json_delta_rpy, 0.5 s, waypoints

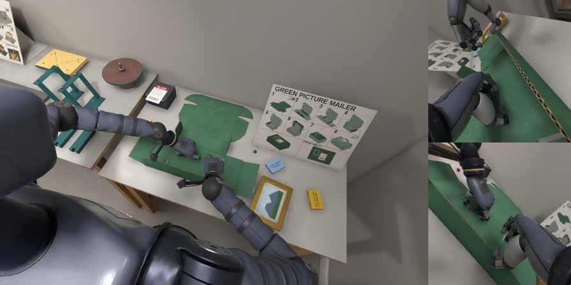R 420 -122 77, 15 4 -99, 94 29 16, 21, tips 17 22 107, 17 72 107, 6 44 74, -10 40 66, -21 39 59. L 488 -4 0, 15 -7 -99, -3 100 -8, 22, tips 16 -21 105, 17 -73 108, 6 -44 74, -10 -40 66, -21 -39 60. Base. Camera 81 -221 885, 51 13 -85, 32 -95 4

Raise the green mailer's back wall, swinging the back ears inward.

{"right": {"position": {"x": 29.0, "y": -11.7, "z": 37.0}, "rotation": {"roll": -2.1, "pitch": 1.3, "yaw": 21.0}, "grip": 0.23, "thumb": {"thumb_x": -0.2, "thumb_y": -0.2, "thumb_z": -0.4}, "index": {"index_x": -0.4, "index_y": 0.0, "index_z": -0.1}, "middle": {"middle_x": 0.0, "middle_y": 0.1, "middle_z": 0.7}, "ring": {"ring_x": 0.0, "ring_y": 0.6, "ring_z": 0.1}, "little": {"little_x": 0.3, "little_y": 0.0, "little_z": 0.3}}, "left": {"position": {"x": -9.6, "y": 1.4, "z": -21.2}, "rotation": {"roll": -1.2, "pitch": 0.7, "yaw": -0.1}, "grip": 0.29, "thumb": {"thumb_x": 9.5, "thumb_y": 5.9, "thumb_z": 6.9}, "index": {"index_x": -0.1, "index_y": -0.1, "index_z": 0.0}, "middle": {"middle_x": 0.0, "middle_y": -0.1, "middle_z": -0.2}, "ring": {"ring_x": 0.0, "ring_y": -0.1, "ring_z": -0.3}, "little": {"little_x": 0.1, "little_y": 0.0, "little_z": 0.1}}}
